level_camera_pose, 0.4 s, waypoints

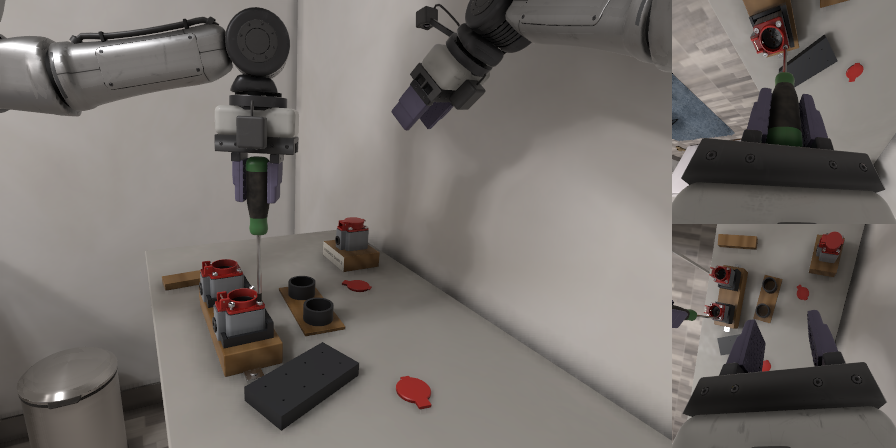R 121 26 643, -48 74 47, 70 -1 72, 50. L -95 124 524, -1 100 -6, 100 0 -2, 29. Base. Camera 372, 1 30 95, 100 -4 0
R530507411452574547570499572050 L476531381499600494600500498029 B500500500

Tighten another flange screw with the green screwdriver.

R530507411453575547570499572050 L476532381495600497552500415000
